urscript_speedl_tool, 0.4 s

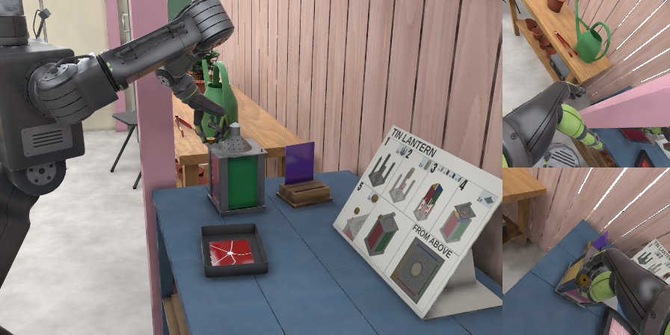R -115 438 1445, 0 100 1, 94 0 35, 18, tips 15 30 124, 24 63 125, 6 63 125, -10 43 56, -22 42 51. L -507 296 1646, 78 46 -42, -26 -37 -89, 96, tips 15 12 123, 21 -106 124, 4 -106 125, -13 -107 122, -28 -104 102. Base. Camera 1427, 0 34 94, 100 0 0

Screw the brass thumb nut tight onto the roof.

speedl(in_tool([0.000, -0.001, 0.000, 0.00, 0.01, 0.17]), a=5) # right
rq_move(248) # right
set_thumb([0.001, -0.004, 0.000]) # right
set_index([-0.001, 0.002, 0.001]) # right
set_middle([0.000, 0.001, 0.000]) # right
set_ring([0.000, 0.000, 0.000]) # right
set_little([0.000, 0.000, 0.000]) # right
speedl(in_tool([0.001, 0.002, 0.001, 0.00, 0.00, 0.00]), a=5) # left
rq_move(0) # left
set_thumb([0.000, 0.000, 0.000]) # left
set_index([0.000, 0.000, 0.000]) # left
set_middle([0.000, 0.000, 0.000]) # left
set_ring([0.000, 0.000, 0.000]) # left
set_little([0.000, 0.000, 0.000]) # left
set_base([0.000, 0.000, 0.000])
